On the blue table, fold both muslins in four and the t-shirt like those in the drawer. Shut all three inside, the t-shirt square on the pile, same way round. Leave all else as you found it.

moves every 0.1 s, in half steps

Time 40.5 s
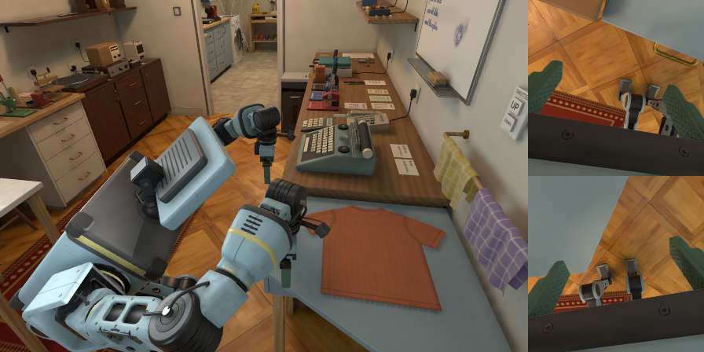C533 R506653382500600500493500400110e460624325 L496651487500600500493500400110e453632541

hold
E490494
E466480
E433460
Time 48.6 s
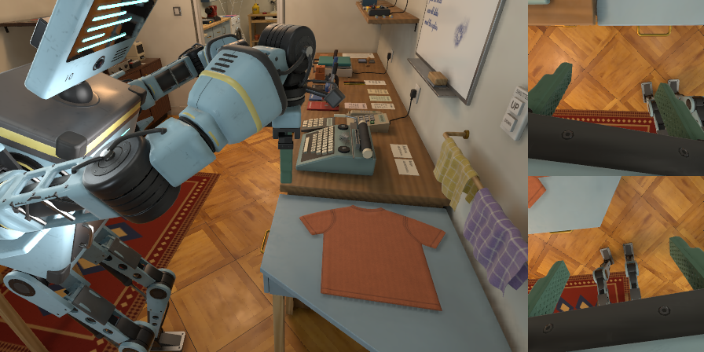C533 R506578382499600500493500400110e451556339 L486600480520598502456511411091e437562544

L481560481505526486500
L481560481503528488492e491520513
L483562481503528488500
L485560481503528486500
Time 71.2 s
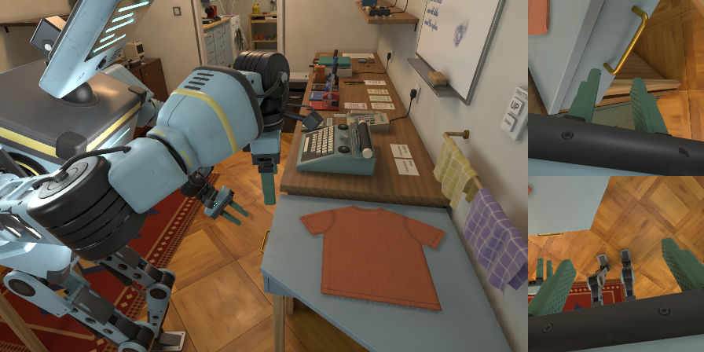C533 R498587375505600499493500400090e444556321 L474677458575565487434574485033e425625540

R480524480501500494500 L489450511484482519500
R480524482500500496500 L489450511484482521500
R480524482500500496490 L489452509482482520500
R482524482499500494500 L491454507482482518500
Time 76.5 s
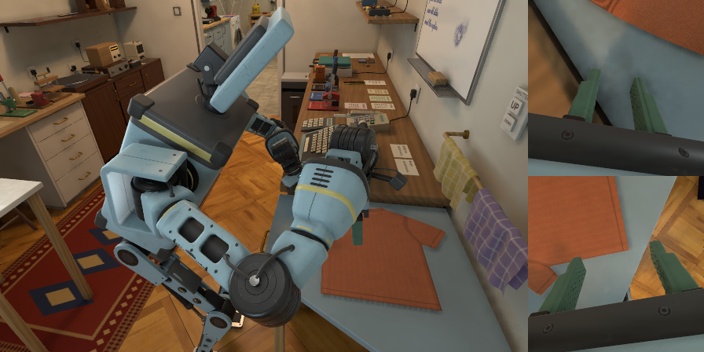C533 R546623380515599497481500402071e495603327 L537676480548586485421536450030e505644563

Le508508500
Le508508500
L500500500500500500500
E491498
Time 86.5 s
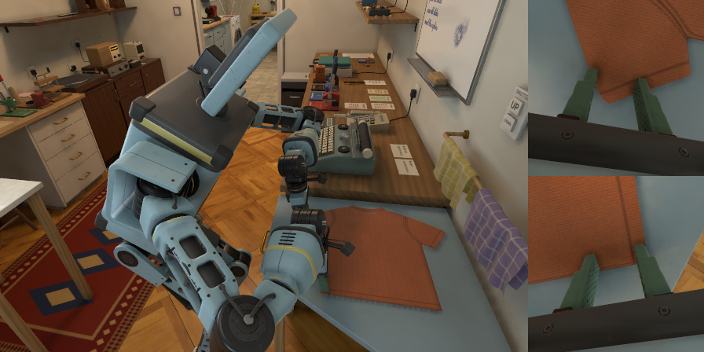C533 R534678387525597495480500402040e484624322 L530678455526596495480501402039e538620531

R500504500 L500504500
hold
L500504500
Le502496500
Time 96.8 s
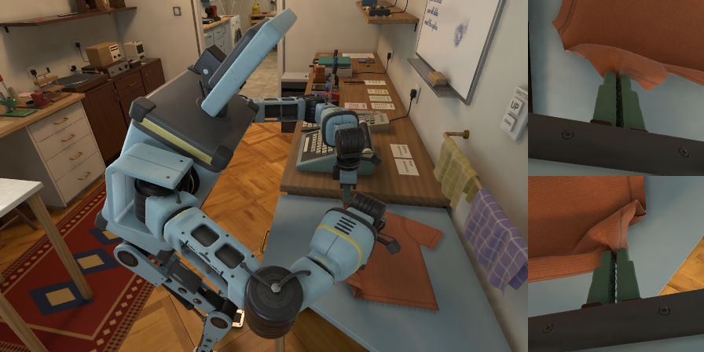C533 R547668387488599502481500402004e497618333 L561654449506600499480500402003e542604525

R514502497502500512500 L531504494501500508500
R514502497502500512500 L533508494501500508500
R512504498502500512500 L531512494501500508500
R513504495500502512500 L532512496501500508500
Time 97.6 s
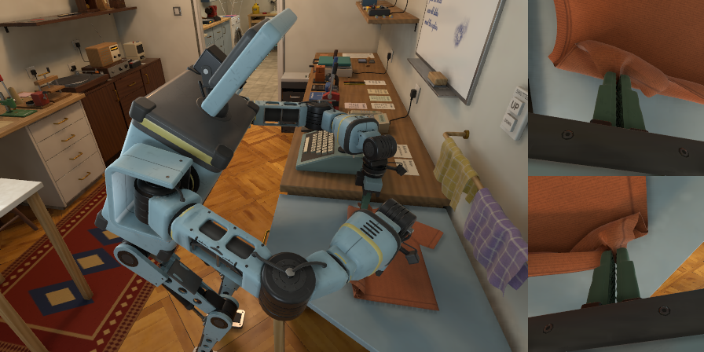C533 R553670386471595506480500402004e504619341 L575659446493600501480500402003e543607514

R508506499501500508500 L522516496503500506500
R506504499501500506500 L516512497501500504500
R504502499 L508506499
hold
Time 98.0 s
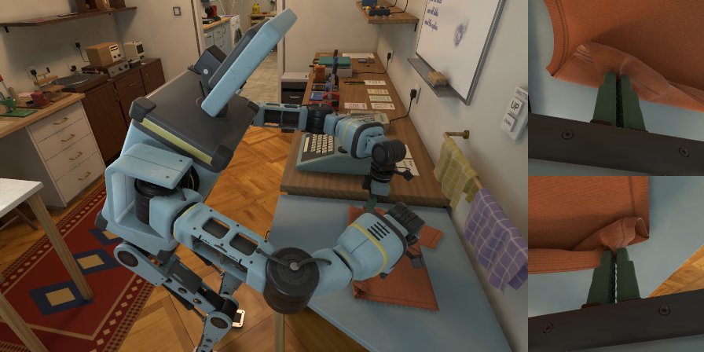C533 R554671386466594507481500402004e505619344 L578662445490599502480500402003e543608510

hold
hold
R498498500500500498500 L494496503
R494496501499500496500 L488488502499500496500
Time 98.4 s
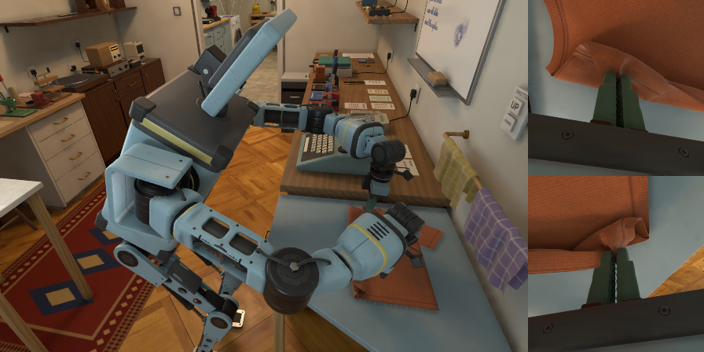C533 R554671386467594507481500402004e505619344 L578662446490600502480500402003e543608510

R490496502499500494500 L480482504499500494500e502486520
R488494502499500492500 L474480505499500494500
R488494502498500490500 L472478505499500494500
R486496503498500488500 L471480506499500492500
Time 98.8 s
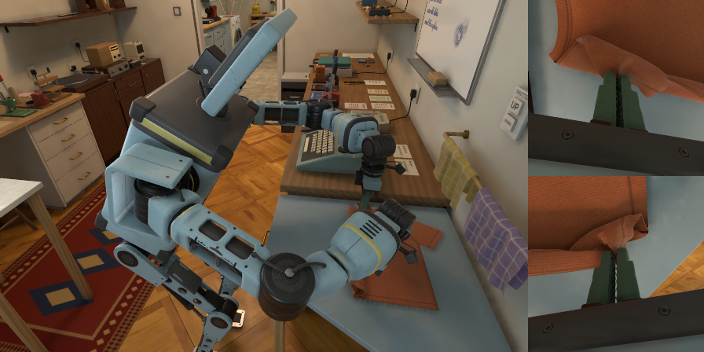C533 R552669386473596506481500402004e503619340 L573657447496600501480500402003e543606516

R484498503498500488500 L467484506499500492500
R484498503498500490500 L465488507499500492500
R484500503499500492500 L465492507499500494500
R482500503499500492500 L465496509499500496500
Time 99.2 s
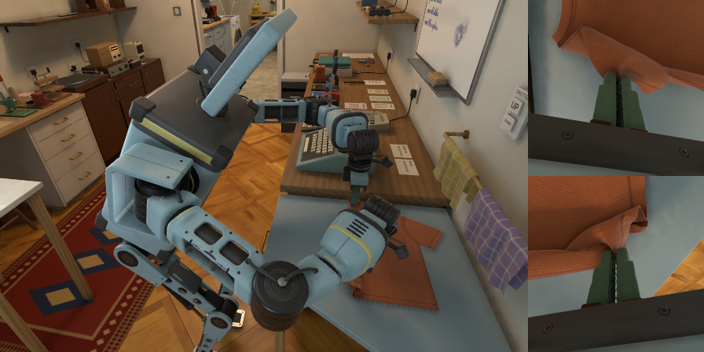C533 R548669387481598504481500402004e499619336 L565655448502600500480500402003e543605522

R482502503499500492500e486496482 L465496509499500496500
R483502505499500492500 L463496507499502496500
R482504503499500494500 L463498509499502496500e497494517
R484506503499500494500 L467500508499500496500e497494517
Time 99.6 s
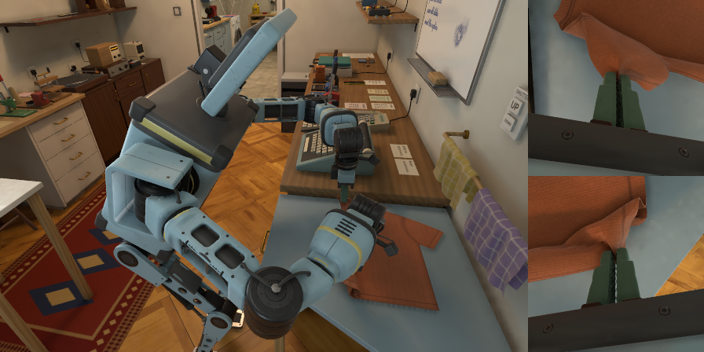C533 R544670388486599503481500402004e497619332 L557654450506600499480500402003e542604526

R488504502 L475498507
R490502502500500498500 L483498505500500498500
R494502501500500498500 L490500502
hold
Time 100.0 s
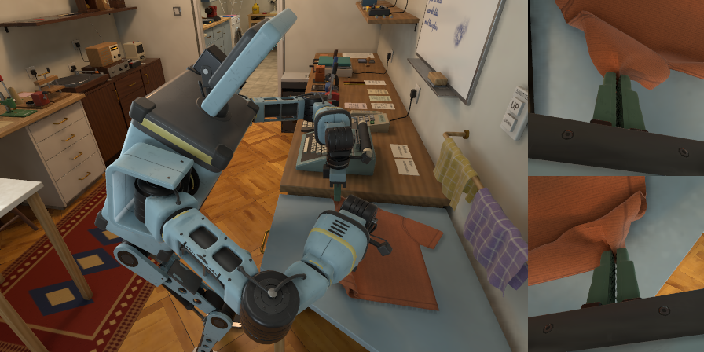C533 R542670388489599502481500402004e495619331 L553654451508600499480500402003e542604528

hold
hold
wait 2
R504498499500500502500 L506496499500500502500
R506498497501500504500 L514492497501500504500
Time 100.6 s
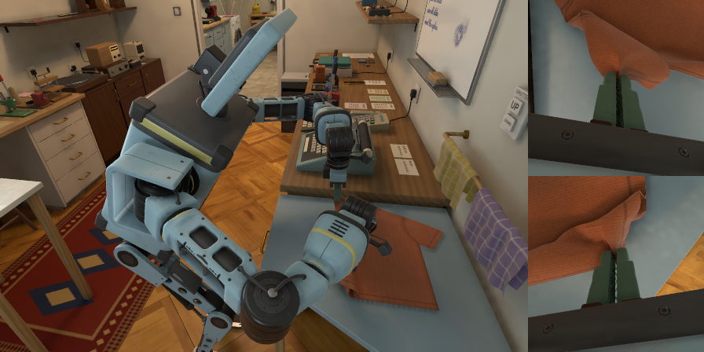C533 R542670388488599502481500402004e495619331 L553654451507600499480500402003e542604528

R509496496501500506500 L524492498501500506500
R511496496501500506500 L528494497501500508500
R512498498501500508500 L530496496501500508500
R512498498502500510500 L532500496501500506500
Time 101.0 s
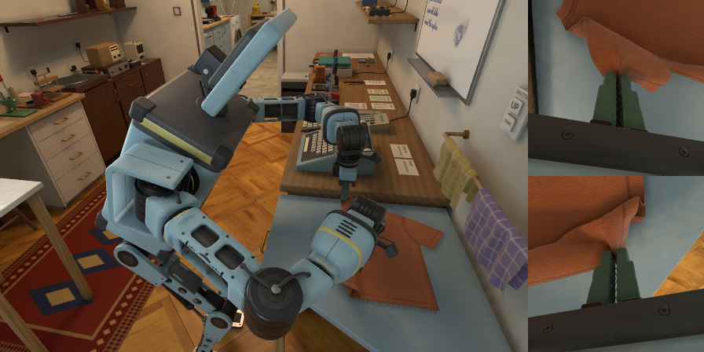C533 R544670388484599503481500402004e497619333 L559652450501600500480500402003e542604525

R510500498502500510500 L530508496501500506500
R509502496502500510500 L530518498501500506500
R509502496502500510500 L528524499501500504500
R509502496502500510500 L528528497501500504500
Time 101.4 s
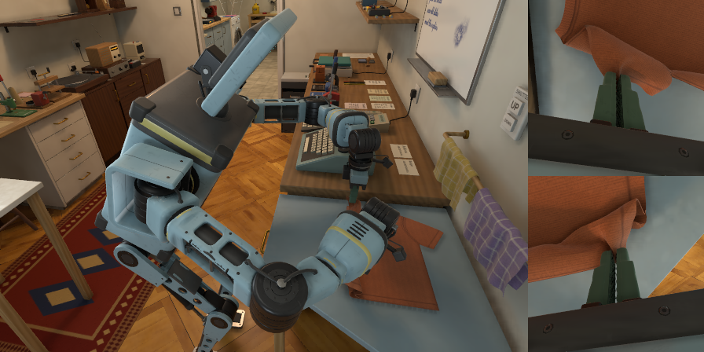C533 R547670387476597505481500402004e500619336 L565655449497600501480500402003e543605522

R507504497502500512500 L526530497501500504500
R508506499502500512500 L526528497501500504500
R508506499500500510500 L528526497503500504500
R508506499500500510500 L528526497503500506500
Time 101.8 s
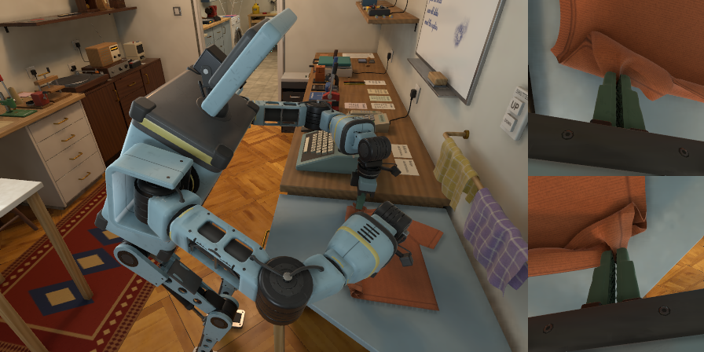C533 R548671387468594507481500402004e502620340 L572662449493600502480500402003e543608517

R507504497502500510500 L526526495501500506500
R507506497502500510500 L526524495501500504500
R508506499502500510500e514494518 L524522496500500502500
R506506499502500510500e513488516 L522522498501500504500
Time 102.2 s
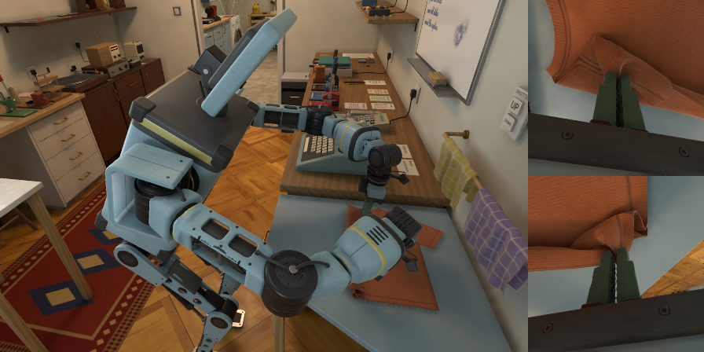C533 R550672386460591508481500402004e505619344 L577667448489599503480500402003e543611512

R506504497501500506500e512486512 L516518499
R506504497499500504500 L512512498500500502500
L506506499
L502502500
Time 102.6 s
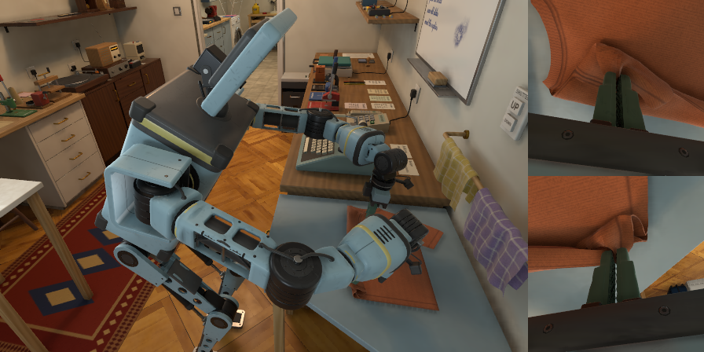C533 R551673386457590508481500402004e507617346 L580670447487599503480500402003e543612508

hold
hold
hold
R498500500500500498500 L494490501500500498500
R496496501499500496500 L488480502499500496500e503484518
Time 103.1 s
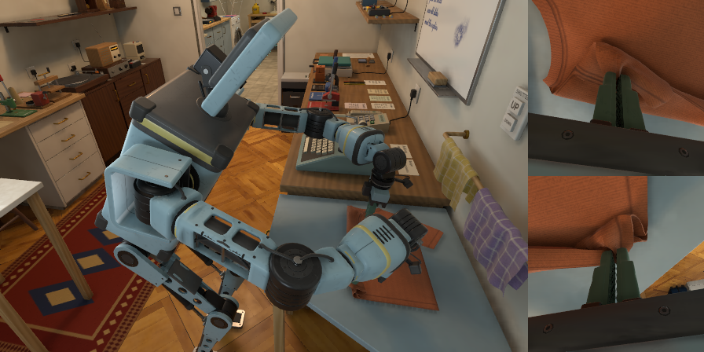C533 R551673386458590508481500402004e506618345 L579669447488599502480500402003e543612509

R494494501499500492500 L482472503499500496500
R494492501498500490500 L476466504499500494500
R494492501498500490500 L472462503499500492500
R493492503498500488500 L470466504499500494500
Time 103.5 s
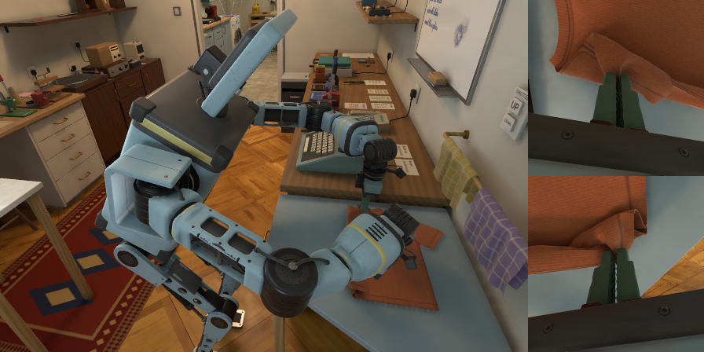C533 R550671386465593507481500402004e504617342 L573661448493600501480500402003e543608515

R491494504498500488500 L468470504499500494500
R491494504498500488500 L466474504499500492500
R490496502500500488500 L464482505499500492500
R488498502500500488500 L464488505499500494500
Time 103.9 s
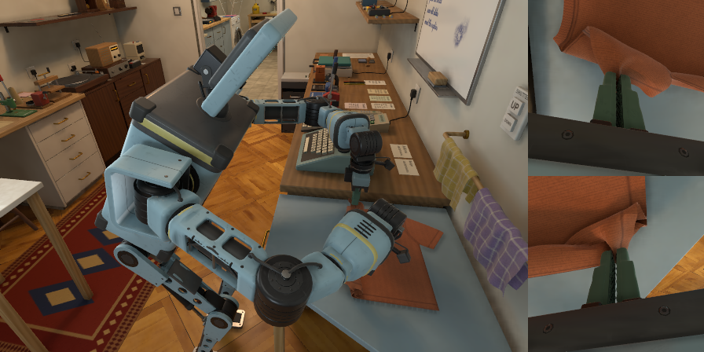C533 R547670387474596506481500402004e501616337 L566656449499600500480500402003e543606521

R488500502497500486500 L462494503499500492500
R487502505497500486500e486492480 L460500505499500492500e496494521
R487502505497500484500 L458504506499500492500
R486500503497500484500 L456504506498500490500
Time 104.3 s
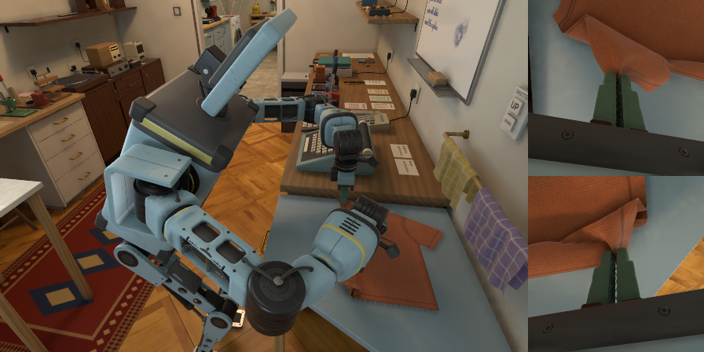C533 R545670388485599503481500402004e498615333 L557656450506600499480500402003e542605526

R484500503497500484500 L456508504498500490500
R482500503497500484500 L456508506499500492500
R484500503497500484500 L458508506499502492500
R484500503497500484500 L460510505499502492500
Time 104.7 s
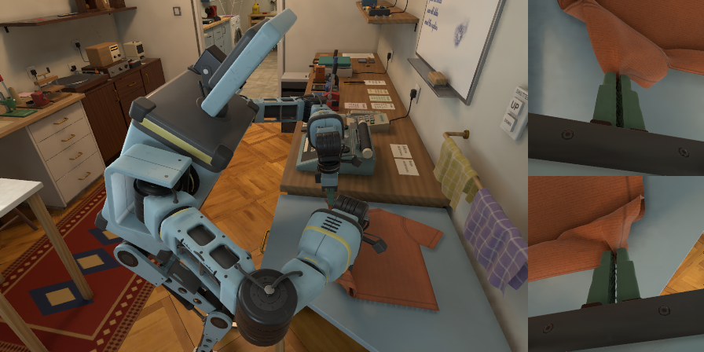C533 R541670388498600500480500402004e494615328 L547658452513599497480500402003e541606530

R485502505497500484500 L462514505499500492500
R484506503497500484500 L463518507499500492500
R484508503497500484500 L463522507499500492500e497510507
R484508503497500484500 L463528507499500492500e498510502
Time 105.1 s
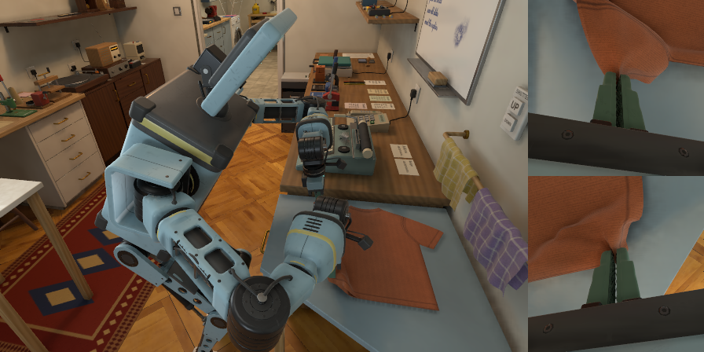C533 R538671389510599498480500402004e491616326 L539663453520598496480500402003e540609531

R486510503497500484500 L467532506499500492500
R489514504497500486500 L471532506499500492500
R490514502497500486500 L472534505499500494500
R492516501498500488500 L474536505499500496500
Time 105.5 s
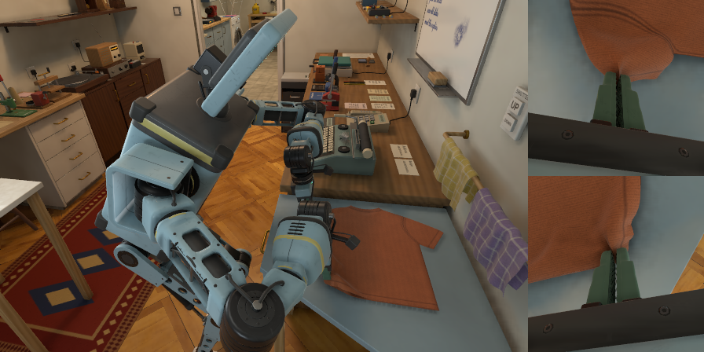C533 R535674390521598495480500402004e488618324 L533670454525597495480500402003e540613531

R494516501500500492500 L480536504
R494518501 L484534503
R498516500500500498500 L488528502
R500512500e500500500 L492520501
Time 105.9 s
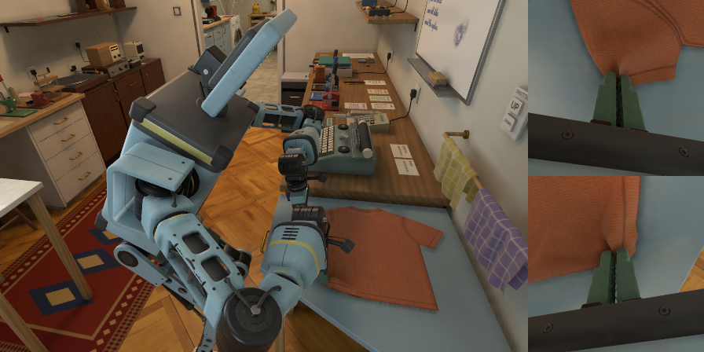C533 R534678390524597496480500402004e486621323 L529677455526597495480500402003e539618531

R500506500500500498500e500496500 L496512501
R500502500
hold
hold
R500502498500500500508 L500502500500500500510
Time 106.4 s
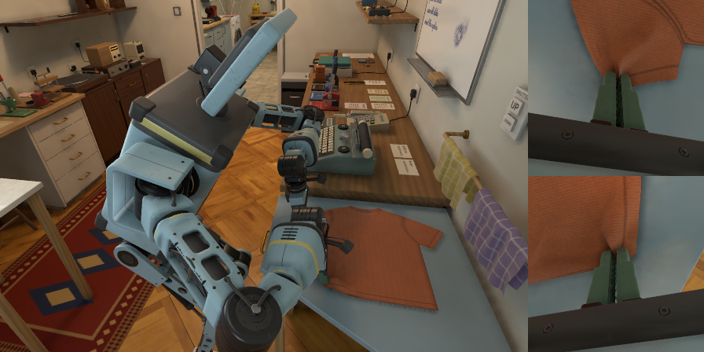C533 R534678390525597495480500402004e486620323 L529678455525597495480500402003e539619531

R499502496500500500513 L500502500500500500514
R499502496
R499502496500500500506 L500502500500500500506
R499502496
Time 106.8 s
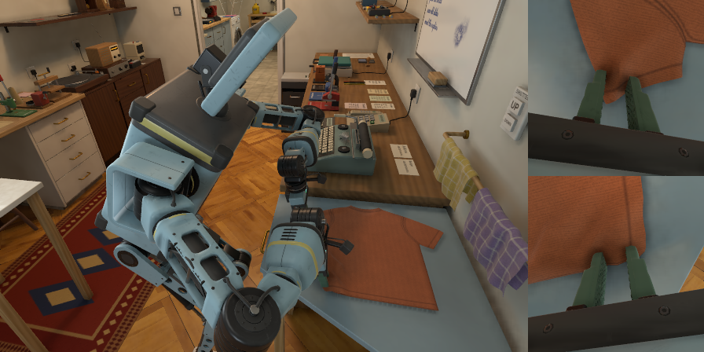C533 R534678389525597495480500402023e486620323 L529678455526597495480500402023e539619531

R499502496500500500506 L500502500500500500506
R499502494
R499502494500500500506 L500502500500500500505
R499502496
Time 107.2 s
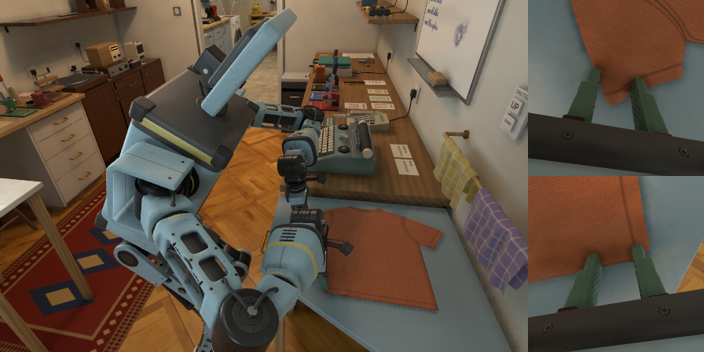C533 R534678388525597495480500402035e485620322 L529678455526596495480500402034e539619531

R499502496500500500505 L500502500500500500506
R499502496
R499502496
hold
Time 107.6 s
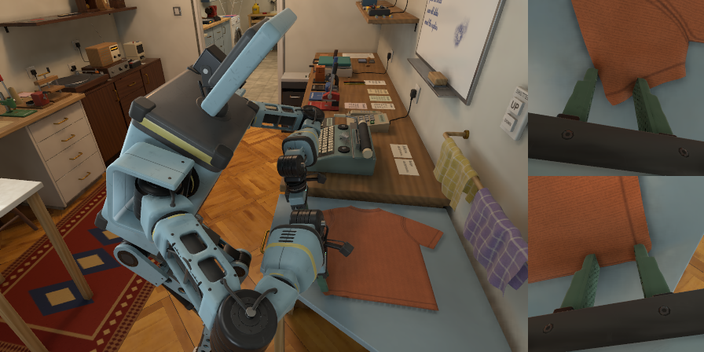C533 R534678388525597495480500402040e485620322 L529678455526596495480500402040e539619531

hold
hold
R502484498501500506500 L502484500501500506500
R502468498502498510500 L502468500504502509500
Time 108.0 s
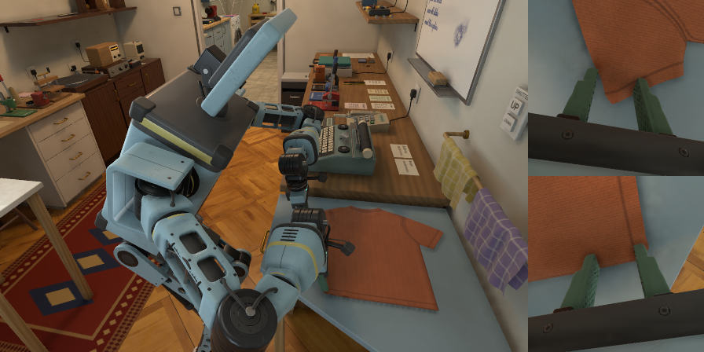C533 R534676387523597496481500402040e485619321 L529675455523597495480500402040e539618531

R504474499500488508500 L502474500503512507500
R504490499497478507500 L500490498503522506500e503482504
R504494499497472505500 L502496500505528503500e503482504
R504496499497468505500 L500496500505532503500
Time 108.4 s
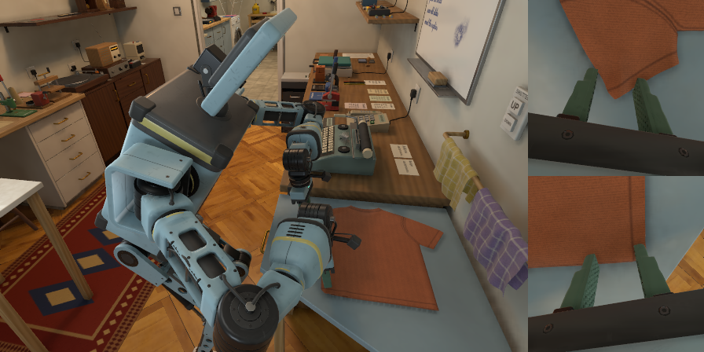C533 R534673387518598498498498400040e486616321 L529673455519598495463502407040e539614532

R504498497497466505500 L500496500505534503500
R504496499499466504500 L500498500505534503500
R502496500499468504500 L500498500503534504500
R502498498496468503500 L500498500503532504500
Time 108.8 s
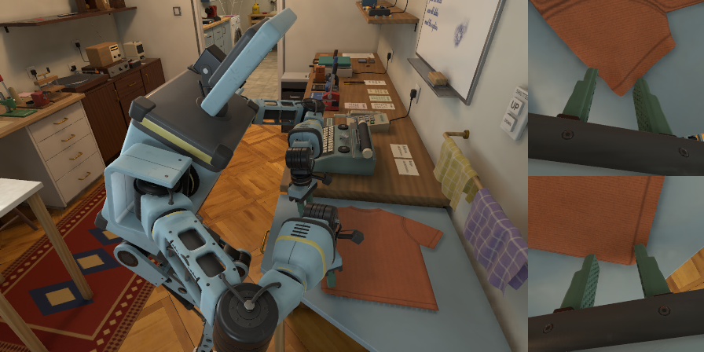C533 R535673387515599501524497403040e486615321 L529672455514599493440503420040e539612533

R502498498496466503500 L502498500504532501500
R502498498497466505500e504486499 L500498498504534501500
R502498498497468505500 L500498498503534504500e502486500
R502498498497468505500 L500500500503532504500
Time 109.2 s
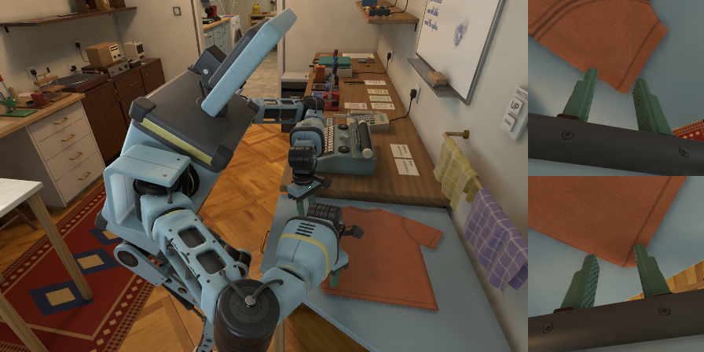C533 R535672386512599502548496413040e486612321 L529672455511599493421504438040e540610533

R502498498497468505500 L500500502505532503500
R501500496496468503494 L498500500505532503494
R501500496496466503500 L498498500505534503500
R499498496497466505500 L500498500504534501500
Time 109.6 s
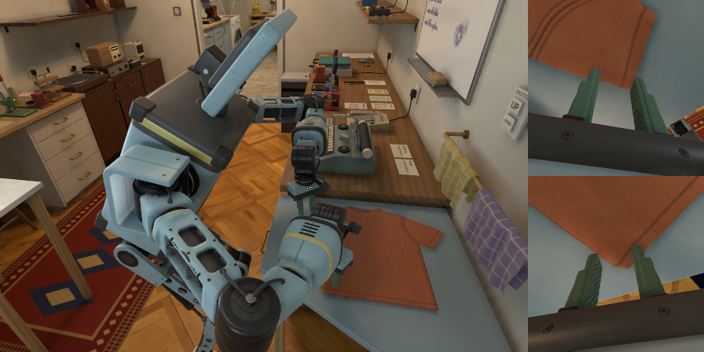C533 R536672385508600502569496428034e487612321 L529672455507600494408504461034e540608533

R500498498497468505500 L500500502504532501500
R500500498497468505500 L500500502503532504500
R499500496497466505500 L500500500503534504500e502488498
R499500496499466504500 L498500500505532503500
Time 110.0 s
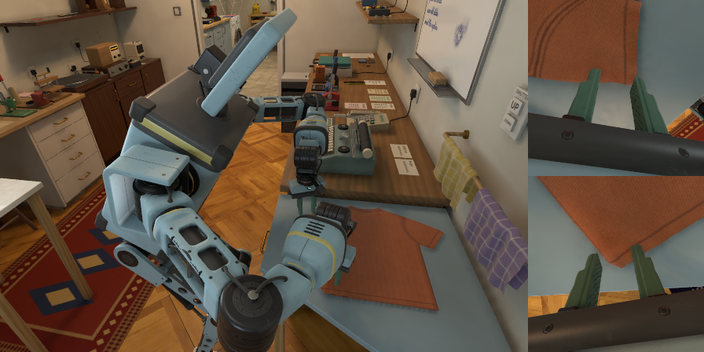C533 R536672385504600502586497448034e488611322 L529672455504600496401503485034e540607533

R499500496498468502500 L498500500505532503500
R499502494496468503500 L500500502505532503500
R499500496497470505500 L500500502504532501500
R499500496497472505496e507492505 L498500502502528502496
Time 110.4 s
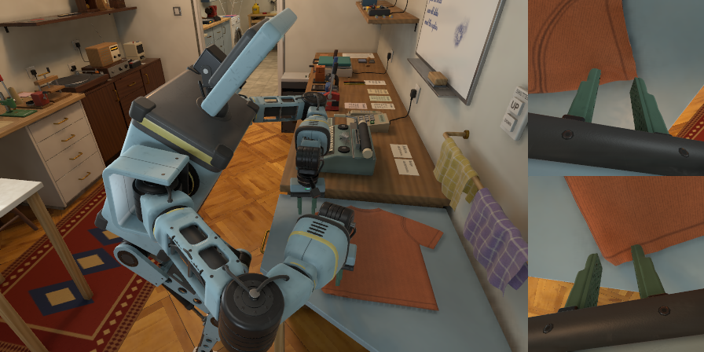C533 R535672384501600501596500470034e488610322 L529672456501600499401501510033e541606531

R499500496498478502500 L498500502502522502500
R500500498498484500500 L500500502502516502500
R500500498
R500500500500498500500 L500500500500502500500
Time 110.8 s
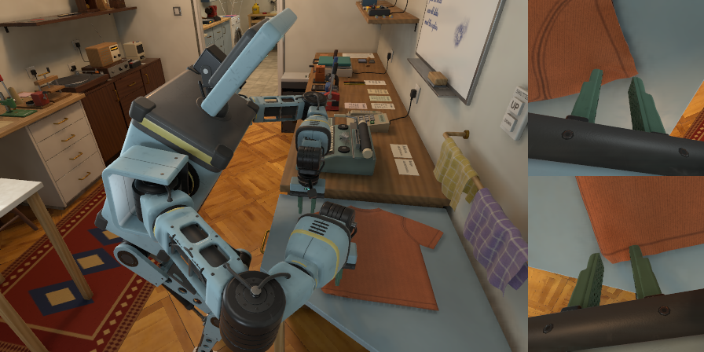C533 R535672383500600500598500480030e489609322 L529672456500600500402500520030e541605531

hold
R500500500
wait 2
R500502500 L500502500
R498506500 L500504498
R496510503 L500508498
R496512503 L500512498
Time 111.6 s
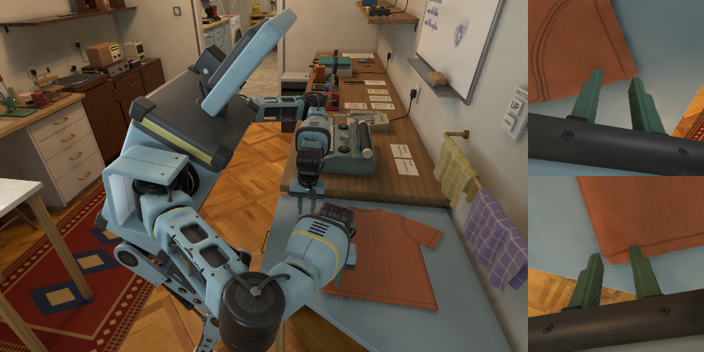C533 R535673384500600500598500480030e489610322 L529673456500600500402500520030e541606531

R498514502 L500514498
R498514502 L500512498
R498514500 L500512500
R498514500 L500514500
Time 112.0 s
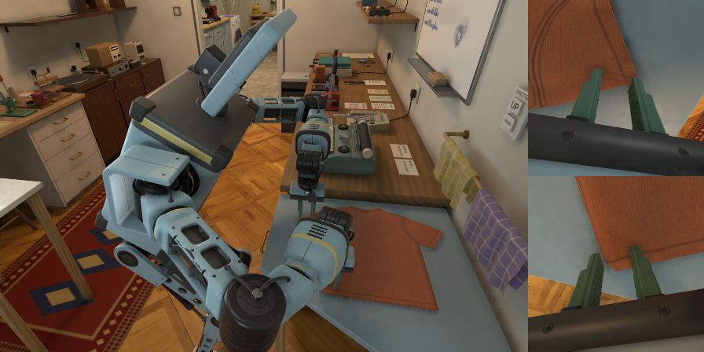C533 R534676384500600500598500480030e489612323 L529675455500600500402500520030e541608530

R500514500 L500514500
R500514500 L500512500
R500510500 L500510500
R500506500 L500508500
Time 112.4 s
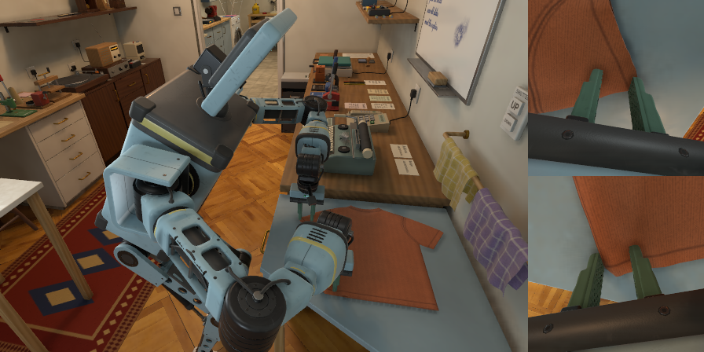C533 R534679384500600500598500480030e488613323 L529678455500600500402500520030e541609530

R500504500
hold
hold
R502504500500500502496 L502502500500500500496
R504504499500500502491 L504502499500500500490
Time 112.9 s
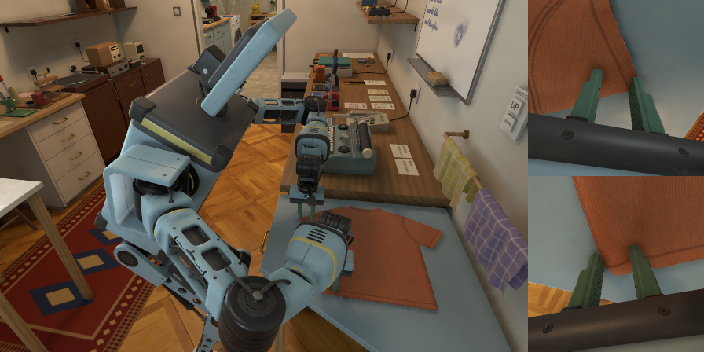C533 R534679384500600500598500480030e489613323 L529678455500600500402501520026e541609530

R506504499 L506502499
R504504499500500500496 L506502499500500500497
R506504499 L506502499
R504504499500500500496 L506502499500500500495
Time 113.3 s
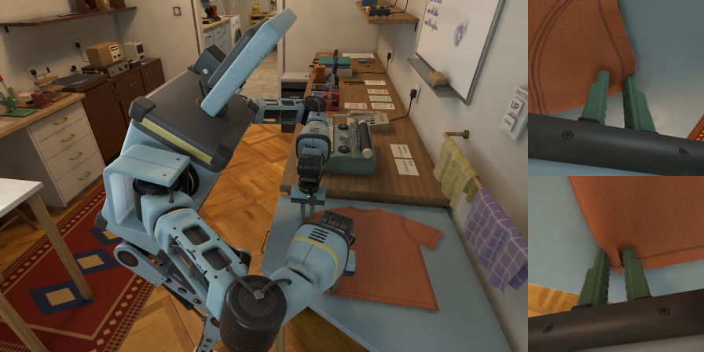C533 R536679384500600500598500480017e489613323 L530678455500600499402500520017e541609530

R506504499 L508502499
R506504499500500502496 L506502499500500500497
R506504499 L506502499
R504504499 L506502499500500500497
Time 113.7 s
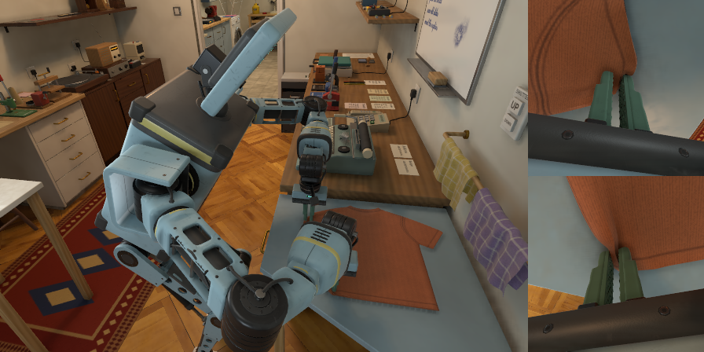C533 R537679384499600500598501480009e489613324 L531678455500600499402500520009e541609530

hold
L502504502500500500505
R502504500500500498495 L502504502500500500495
L500502500
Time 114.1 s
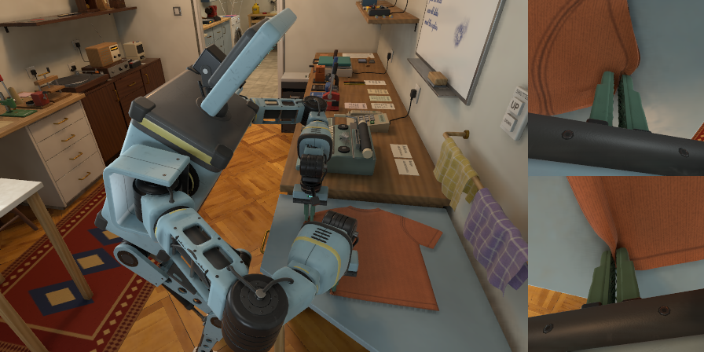C533 R537679384500600500598500480003e490613324 L531678455501600499402501520003e541609530

hold
hold
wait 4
R502502498 L502494500
R502498498 L506486499e502486500
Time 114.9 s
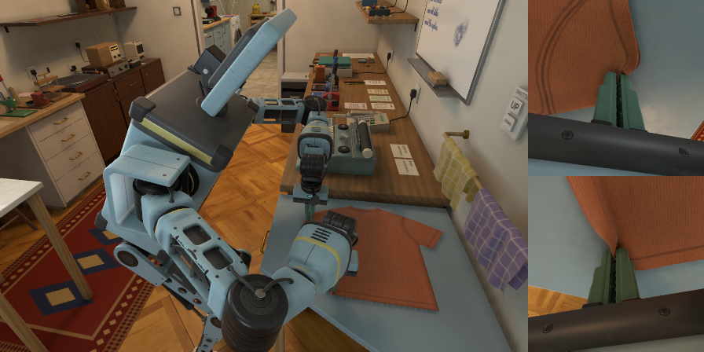C533 R537679384500600500598500480003e489613324 L532677455500600499402501520002e541609530

R504492499 L510476498e503476495
R504488499e504488501 L514470497e502478500
R504486499500500502500 L516466499
R506488499 L520464498
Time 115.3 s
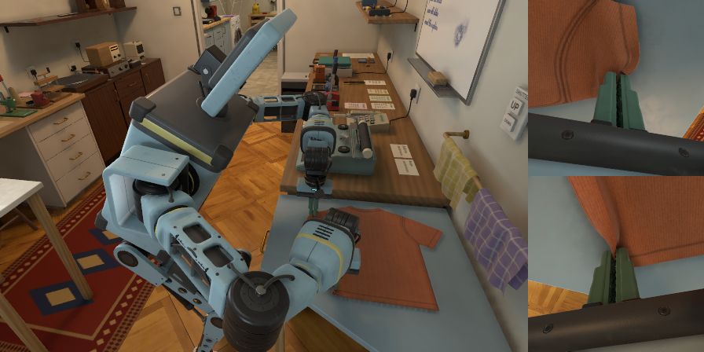C533 R538676383499600500598501480003e490611324 L535671454500600499402500520002e541604530

R508488499501500504500 L524466496
R508488499501500504500 L526466495
R508490499501500506500 L528468497
R508490499 L530470496
